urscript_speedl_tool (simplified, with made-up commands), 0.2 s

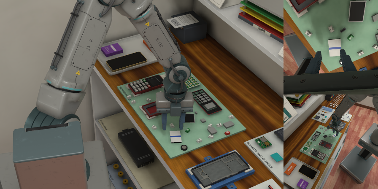R 100 1034 1098, -1 100 -1, 100 1 6, 42. Base. Camera 1094, 0 64 77, 100 0 0

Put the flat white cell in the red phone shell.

speedl(in_tool([-0.009, 0.030, 0.065, -0.01, 0.03, 0.05]), a=5)
rq_move(157)
set_base([0.000, 0.000, 0.00])
